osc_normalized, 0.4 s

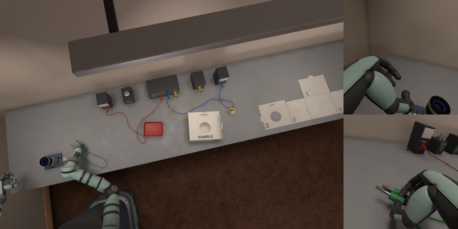R 632 -30 31, 35 33 -88, 68 -73 0, 2, tips 15 28 90, 15 48 92, 6 37 57. L 524 254 216, 45 -65 -62, -82 -57 0, 16, tips 14 -20 90, 14 -59 92, 6 -36 62. Base. Camera 442 -635 1510, 19 -4 -98, -21 -98 0

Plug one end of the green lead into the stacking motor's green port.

[-0.039, -0.224, 0.201, -0.009, 0.005, -0.304, 1.00, -0.009, -0.035, 0.040, -0.013, 0.026, 0.042, 0.000, 0.000, -0.019, 0.000, 0.000, 0.000, 0.000, 0.000, 0.000, 0.61, 0.000, 0.000, 0.000, 0.000, 0.000, 0.000, 0.000, 0.000, 0.000, 0.000, 0.000, 0.000]
